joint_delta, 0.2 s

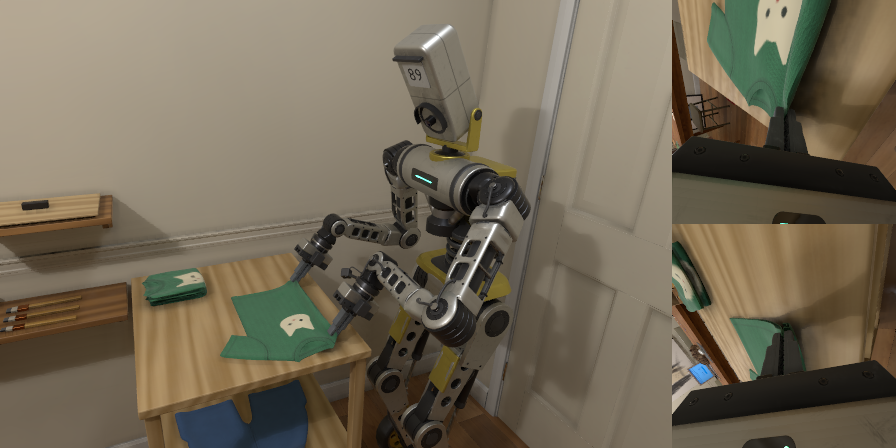R joints -19 11 1 129 8 -71 96, 381 -251 816, 63 1 -78, -78 -1 -63, 3. L joints 48 26 -94 119 7 -93 5, 374 50 815, 63 1 -78, -78 -1 -63, 4. Torso joints 430. Base. Camera 762 943 1488, -37 -86 -36, -92 39 2

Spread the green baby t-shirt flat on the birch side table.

R457496504509493541496498 L482497481508466489516497 B500500500
